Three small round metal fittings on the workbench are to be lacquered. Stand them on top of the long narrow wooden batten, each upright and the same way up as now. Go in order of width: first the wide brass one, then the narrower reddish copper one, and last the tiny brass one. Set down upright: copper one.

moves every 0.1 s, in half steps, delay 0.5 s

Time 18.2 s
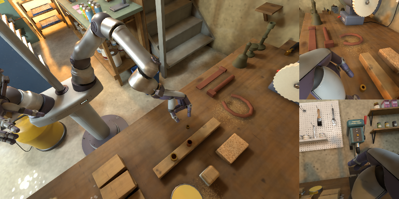C553 R379598305585549480511446417106t516488636i528615637m506616638r482616634 L516644323523578442415487449016t516475636i525423638m505464598r489469588

Lt500501501i500498501m500499502r500500502
L500500500t500498500i500501500m500500499r500499500
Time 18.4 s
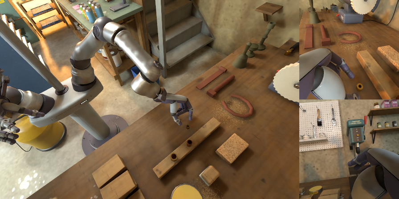C553 R379598305585549480511446417106t516488636i528615637m506616638r482616634 L518647320523579443415488449013t516474636i525425638m506464598r489469588

Lt500500501i500498500m500500501r500499501
Lt500498500i500502500
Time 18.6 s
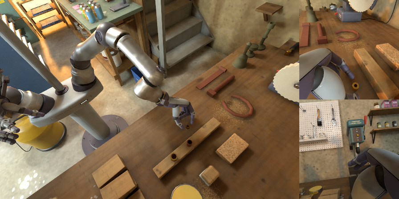C553 R379598305585549480511446417106t516488636i528615637m505616638r482616634 L519649319523579443415488449011t517473636i524426638m505464598r489469587

Lt500496500i500504500
Lt500495500
